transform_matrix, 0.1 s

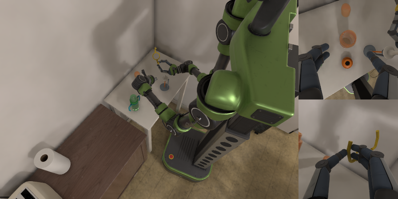R 479 -336 957, 96 10 25, -6 -82 56, 7, tips 0 -10 145, 12 15 146, -12 13 146. L 493 -128 964, 27 -39 -88, -69 -72 11, 93, tips 0 56 145, 12 -54 146, -12 -55 147. Camera 158 570 2048, 21 -46 -86, -92 -39 -2
right matrix: -0.259 -0.063 0.964 0.479 0.557 -0.825 0.096 -0.336 0.789 0.562 0.249 0.957; gripper: 0.007; thumb: 0.000 -0.010 0.145; index: 0.012 0.015 0.146; middle: -0.012 0.013 0.146
left matrix: 0.672 -0.691 0.268 0.493 -0.580 -0.715 -0.390 -0.128 0.462 0.107 -0.881 0.964; gripper: 0.093; thumb: 0.000 0.056 0.145; index: 0.012 -0.054 0.146; middle: -0.012 -0.055 0.147

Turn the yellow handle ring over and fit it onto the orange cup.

right matrix: -0.491 -0.034 0.871 0.472 0.687 -0.629 0.363 -0.312 0.535 0.777 0.332 0.990; gripper: 0.000; thumb: 0.000 -0.004 0.143; index: 0.012 0.009 0.145; middle: -0.012 0.009 0.145
left matrix: 0.755 -0.642 0.135 0.477 -0.490 -0.689 -0.534 -0.097 0.436 0.337 -0.835 0.992; gripper: 0.094; index: 0.012 -0.055 0.146
